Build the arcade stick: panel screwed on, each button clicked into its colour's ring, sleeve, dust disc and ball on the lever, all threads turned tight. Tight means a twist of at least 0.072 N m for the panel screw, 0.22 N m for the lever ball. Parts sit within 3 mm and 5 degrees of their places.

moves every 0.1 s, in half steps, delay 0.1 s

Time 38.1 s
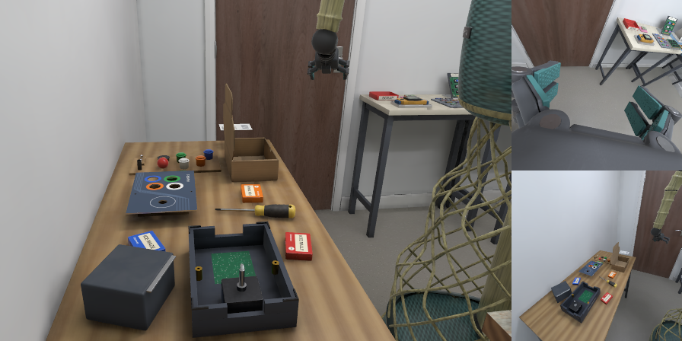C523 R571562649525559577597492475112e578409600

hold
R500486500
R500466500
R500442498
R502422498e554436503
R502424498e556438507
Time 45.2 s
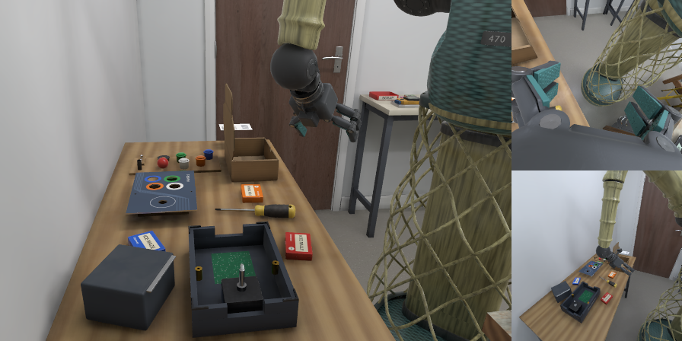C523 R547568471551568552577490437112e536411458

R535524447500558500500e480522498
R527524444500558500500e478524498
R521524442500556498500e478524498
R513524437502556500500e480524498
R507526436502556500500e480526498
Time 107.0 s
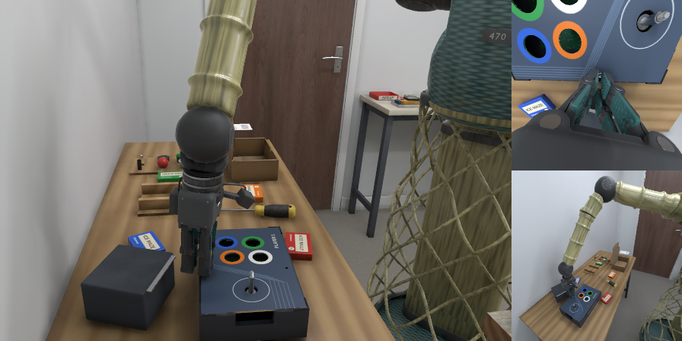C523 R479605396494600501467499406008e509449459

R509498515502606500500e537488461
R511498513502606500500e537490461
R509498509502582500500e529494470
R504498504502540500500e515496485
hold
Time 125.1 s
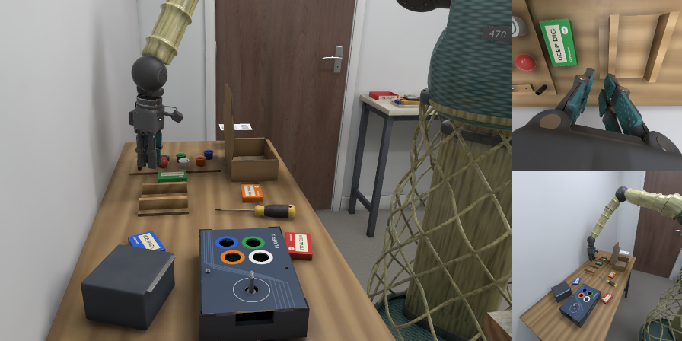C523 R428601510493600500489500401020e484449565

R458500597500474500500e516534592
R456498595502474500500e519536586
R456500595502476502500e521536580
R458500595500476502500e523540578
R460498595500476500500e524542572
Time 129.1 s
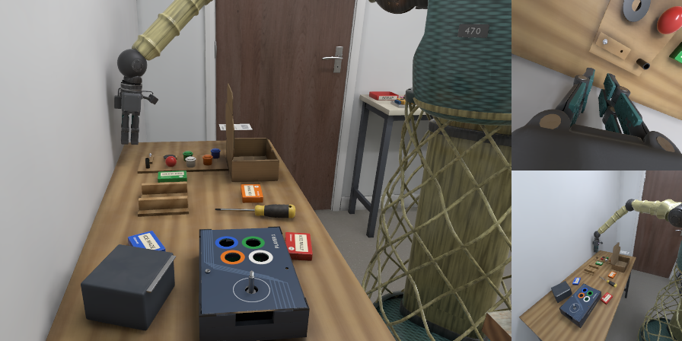C523 R401601557490599491534495406020e496459602

R571478520512478495500e499530508
R579500517515476491500e493556511
R557484487512472495500e487562509
R549480462508470495500e483566507
R538476433502468496500e479574508
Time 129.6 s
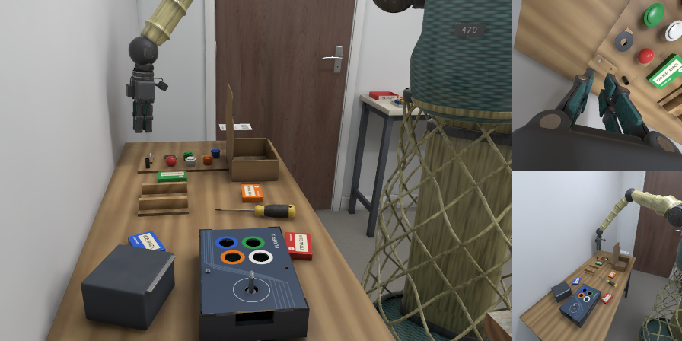C523 R413593560493600496551501414020e497437592

R532476426500470498500e478586520
R532486428502472498500e479598532
R526492434502474498500
R517494437502476500500
R515500437500476500500
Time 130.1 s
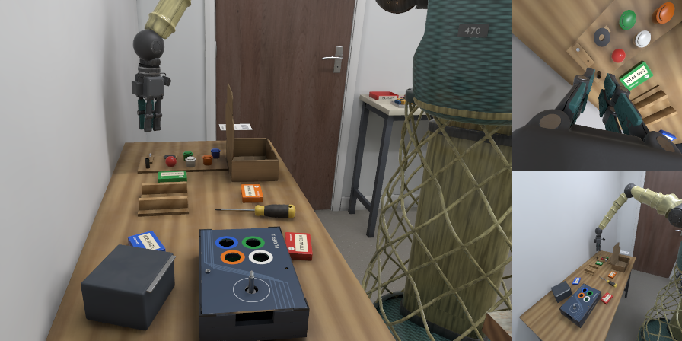C523 R421588544495600497570501429020e496433586

R517504439500476498500
R517504443500478498500e479598536
R517504445500478500500e481590535
R517506447500478500500e480580524
R518508449500478498500
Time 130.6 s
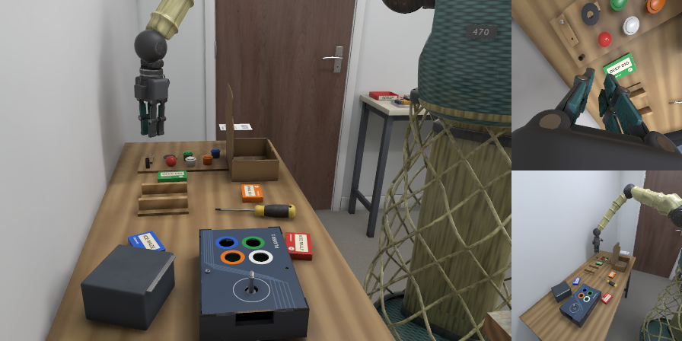C523 R427588530496600497584501445020e493437584

R516506449498480498500
R516506449498480498500
R518506451500478498500
R518506451500478498500e486540499
R518506451498480500500e486538497
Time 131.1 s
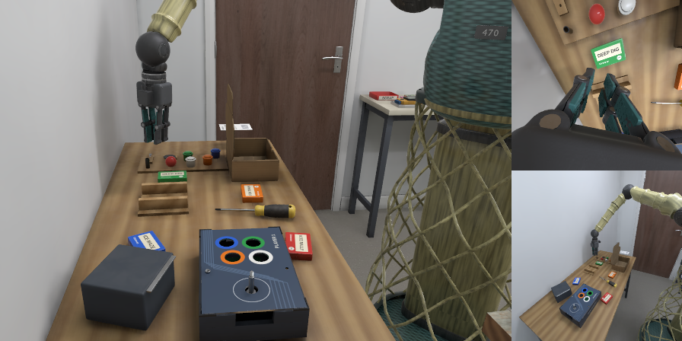C523 R433588515499600497593500463020e490441579

R518506453498480500500e487528489
R518506455500478498500e487520483
R516506455500478498500
R516506455498480498500
R518504453498480498500
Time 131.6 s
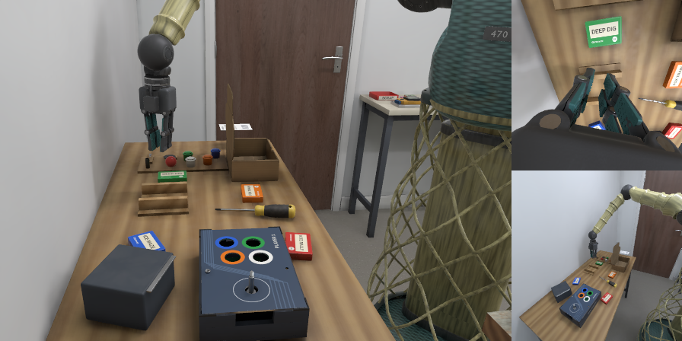C523 R439589502500600497598499481020e487444572

R522500450498478500500
R527496446500478500500e492500471
R527496444500480500500
R527496444500480500500
R527496444498480500500
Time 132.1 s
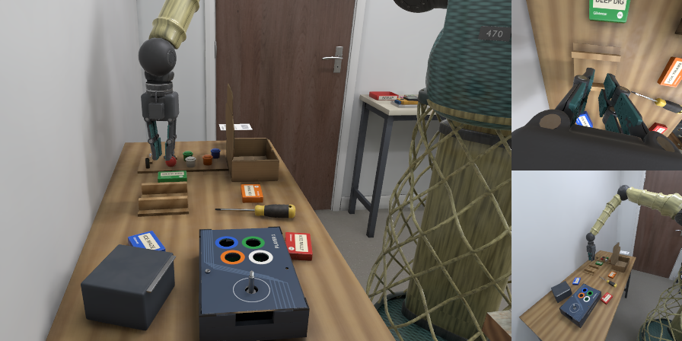C523 R444589489501600496600499501020e485443562

R527498448498478500500
R525498448498478500500
R522500452500480498500e492512473
R518502451500480498500e492512471
R518504453498480498500
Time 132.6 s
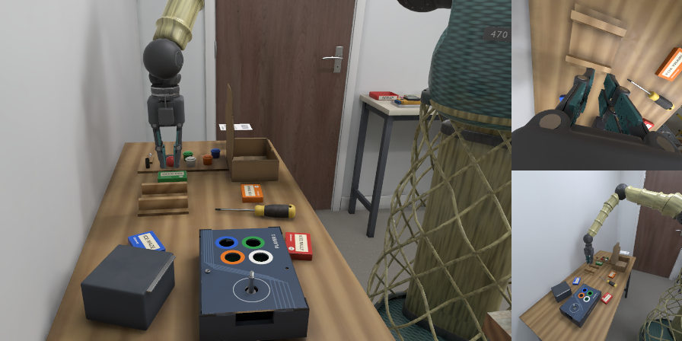C523 R451589475503600497598498521020e483445553

R520502450498478498500
R525498448498478500500
R527496446498480500500
R527498448500480500500
R523498448500480500500e495510463
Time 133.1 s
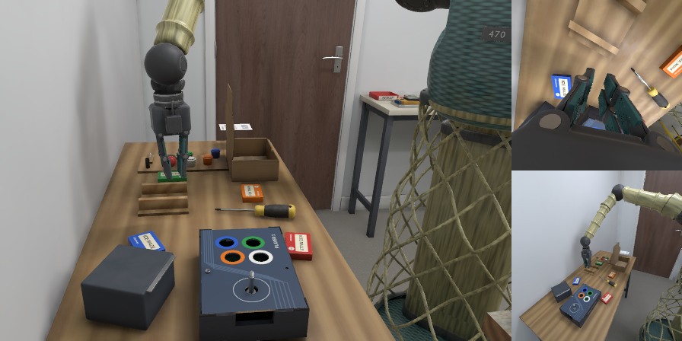C523 R457589461504600497592497540020e482445542

R518500453500480500500
R516500459498482498500
R512500473498490498500
R507498491
hold
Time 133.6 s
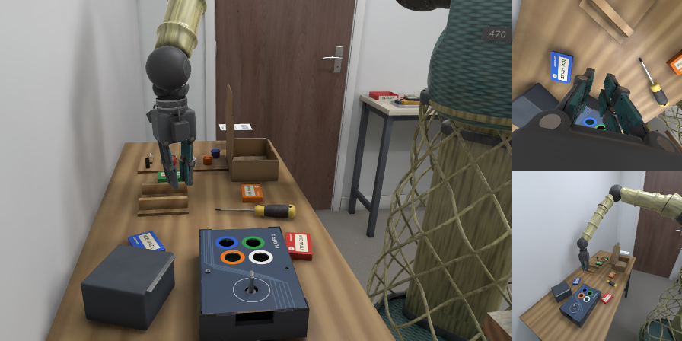C523 R460589452506600497586497550020e482447536

hold
hold
B502500493
B506500479
R500498502 B511500464
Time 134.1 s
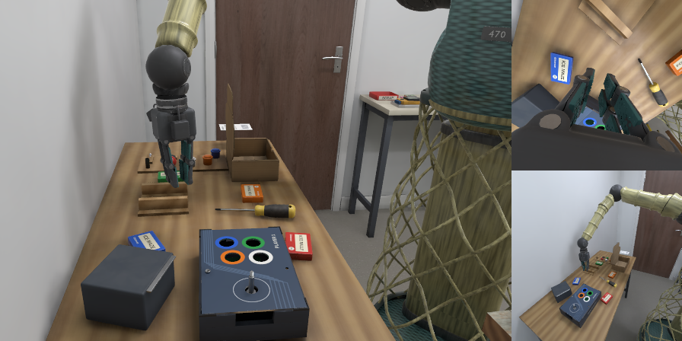C523 R458589457506600497588497548020e482447540

R498500504 B514499452
R498502504 B517499441
B520499433
R502498502 B522498428
B522498426
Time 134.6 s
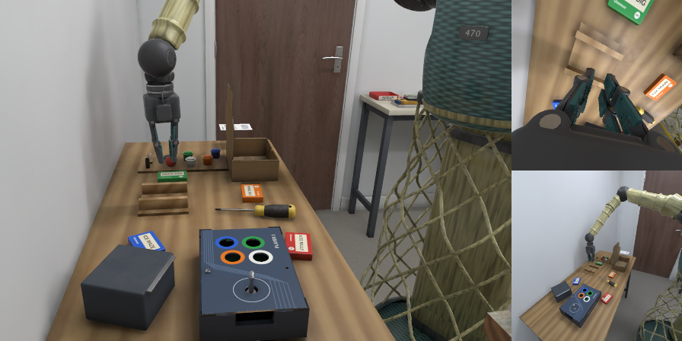C523 R443589498505600495596497527020e485447573

B521498429
B519499435
B517499442
B515499452
R502498496 B511499465
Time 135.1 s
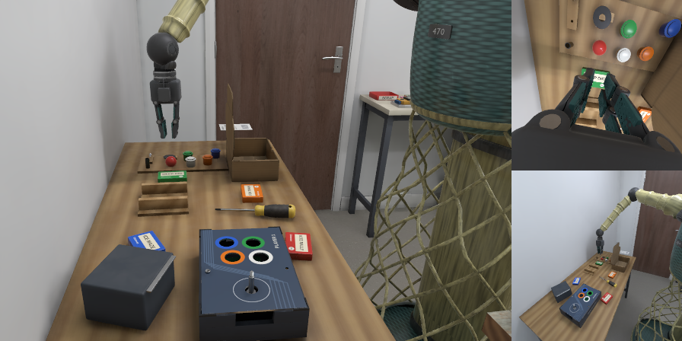C523 R437589542504600494600497504020e495447606

R501498494 B506500479
hold
R501496494
hold
hold
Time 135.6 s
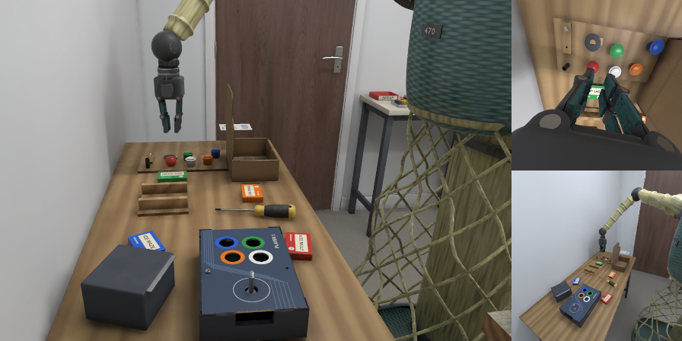C523 R437589548503600494600497501020e497447610

hold
hold
hold
hold
hold
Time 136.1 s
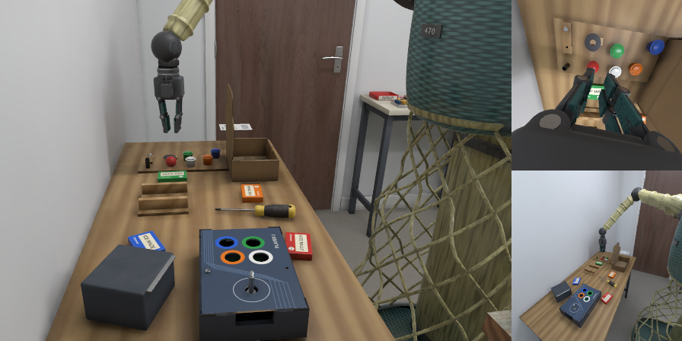C523 R437589548503600494600497501020e497447610

R496502500
R486508501500496500500
R476516504502494502500e490526497
R465524507502492502500e488538499
R459530511502490504500e486542497
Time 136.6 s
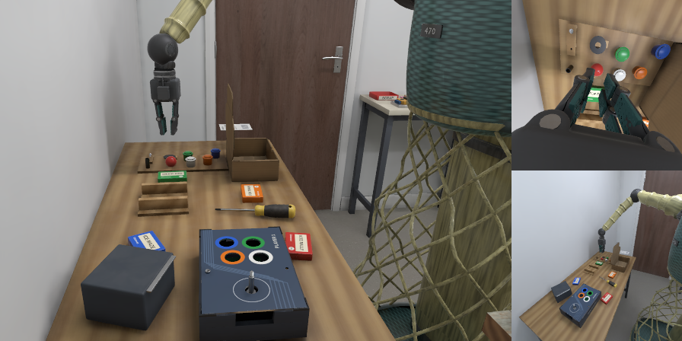C523 R432592549503600495600497505020e496452609

R455534512504488504500e486544495
R454536516504488504500e486552497
R454538518504490502500e488552497
R458536521504492502500e490548497
R466532521504492502500e492542497
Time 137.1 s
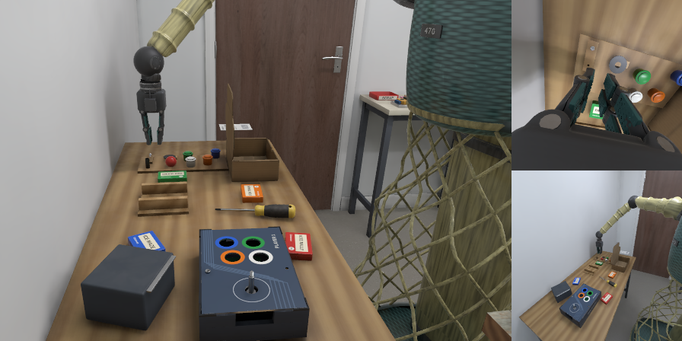C523 R420602553501600499599499514020e492465608

R474526518502492502500e496532500
R483518515502494502500e496526500
R489510509e500514502
hold
hold
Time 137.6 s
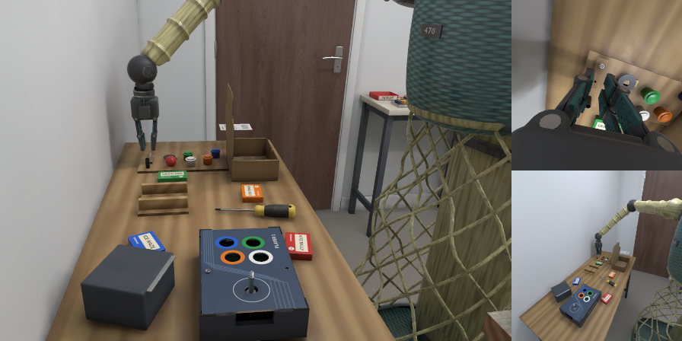C523 R415607557500600500598500519020e491471608

hold
hold
R502506502500502500514
R502514504
R501516506500504500500
R501514506
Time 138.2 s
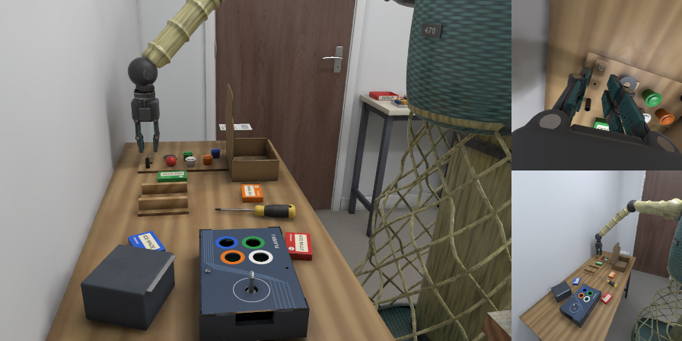C523 R415610558500600500599500517034e491472607

R502518504
R502524502500502500500
R502528500
R500526500
R500522498
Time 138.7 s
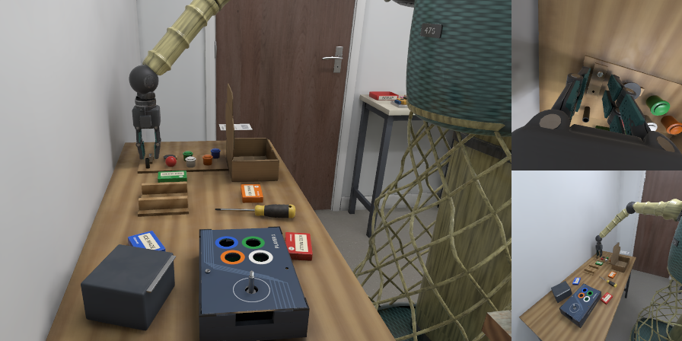C523 R415616559501600500599499515034e490476605

R502518498
hold
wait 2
R500500500
R500498500
R500498500500500500483
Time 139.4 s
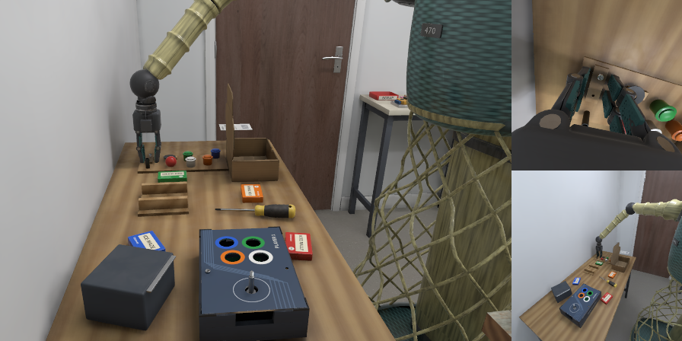C523 R416618559500600500599500515034e489477605

hold
hold
R502498498
R498498496
R491498491
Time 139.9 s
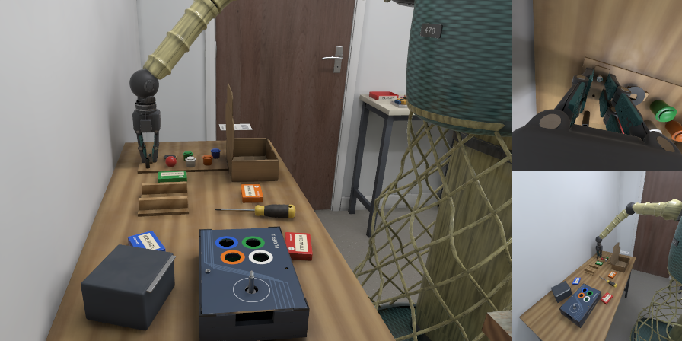C523 R415618559500600499599500515022e489477605

R483498487e493512487
R479498486e495508488
R481498488e493508485
R483498489e491508483
R483498489e495508488
